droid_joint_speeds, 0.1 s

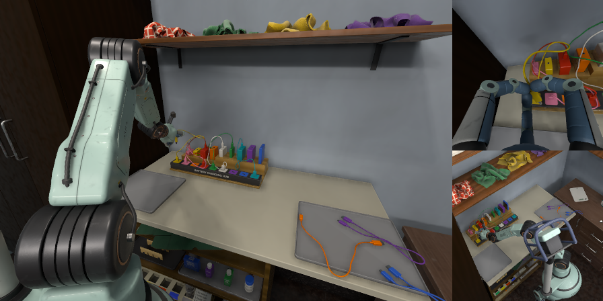R joints -30 37 96 41 -24 105, 668 326 201, 85 21 -47, -18 -74 -65, 4, tips 0 -4 132, 12 7 132, -11 5 131. Torso joints 309. Base. Camera -149 -291 551, 85 35 -40, 38 -93 0

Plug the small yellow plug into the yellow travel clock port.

[0.05, 0.57, -0.60, 0.33, -0.45, 0.01, 1.00, 0.000, 0.000, 0.000, 0.000, 0.000, 0.000, 0.000, 0.000, 0.000, 0.000, 0.000, 0.000, 0.00]
